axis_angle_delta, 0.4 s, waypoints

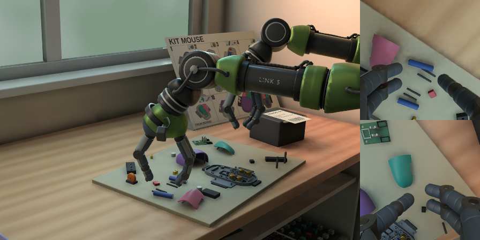R 467 -1 92, 1 0 -100, -60 -80 0, 15, tips 0 -16 145, 12 15 147, -12 15 146. L 453 332 56, -1 0 -100, 88 47 -1, 47, tips 0 33 146, 12 -31 147, -12 -32 147. Base. Camera -137 1069 457, 58 -77 -29, -79 -61 3

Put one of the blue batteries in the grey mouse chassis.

right position: 0.0 0.0 0.0; rotation: 0.12 0.84 0.53 0.1; thumb: 0.0 0.0 0.0; index: 0.0 0.0 -0.1; middle: 0.0 0.0 0.0
left position: 0.2 0.0 -2.8; rotation: 0.22 -0.48 -0.85 1.0; gripper: 4.7; thumb: 0.0 0.0 0.0; index: 0.0 0.0 0.0; middle: 0.0 0.0 0.0
base: 0.0 0.0 0.0
